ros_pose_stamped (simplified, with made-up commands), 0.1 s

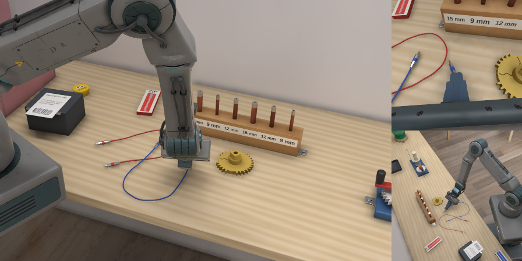R 509 -145 23, 56 44 -70, 61 -79 0, 0. Base. Camera -204 -803 756, 62 55 -56, 68 -74 2
pose: {position: {x: 0.5088, y: -0.1453, z: 0.0233}, orientation: {x: -0.873, y: -0.298, z: -0.365, w: 0.125}}
gripper: {position: 0.0000}
base: {forward: 0.0000, left: 0.0000, turn_left: 0.000}

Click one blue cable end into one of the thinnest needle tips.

pose: {position: {x: 0.5198, y: -0.1570, z: 0.0632}, orientation: {x: -0.864, y: -0.321, z: -0.365, w: 0.133}}
gripper: {position: 0.0003}
